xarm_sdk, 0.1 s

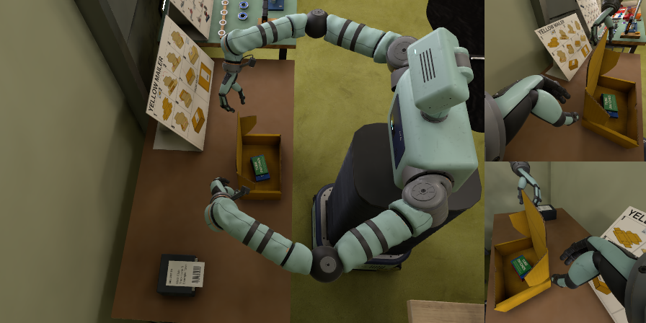R 586 -143 1028, -43 38 -82, 77 63 -11, 30, tips 13 18 104, 18 61 105, 4 60 105. L 585 154 1029, -42 -38 -82, -78 62 11, 30, tips 13 -18 104, 18 -61 105, 3 -61 105. Base. Camera 478 605 2183, 6 -42 -90, -100 -6 -4
right.set_servo_cartesian([585.7, -143.0, 1027.7, -172.4, -34.1, 125.1])
right.set_gripper_position(322)
right.move_thumb(12.8, 17.6, 104.2)
right.move_index(18.1, 60.9, 105.1)
right.move_middle(3.7, 60.3, 105.0)
left.set_servo_cartesian([585.0, 154.1, 1029.3, 172.4, -33.9, -124.3])
left.set_gripper_position(316)
left.move_thumb(12.5, -18.4, 104.3)
left.move_index(17.7, -60.9, 105.1)
left.move_middle(3.3, -60.9, 105.2)
base.move(0.0, 0.0, 0.0)

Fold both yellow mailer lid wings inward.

right.set_servo_cartesian([596.8, -139.9, 1021.8, -168.9, -39.3, 117.0])
right.set_gripper_position(318)
right.move_thumb(13.0, 17.5, 104.2)
right.move_index(18.1, 61.0, 105.1)
right.move_middle(3.7, 60.4, 105.0)
left.set_servo_cartesian([595.5, 150.7, 1023.3, 168.8, -39.0, -116.0])
left.move_thumb(12.3, -18.0, 104.3)
left.move_index(17.7, -61.0, 105.1)
left.move_middle(3.0, -61.1, 105.1)
base.move(0.1, 0.2, 0.0)
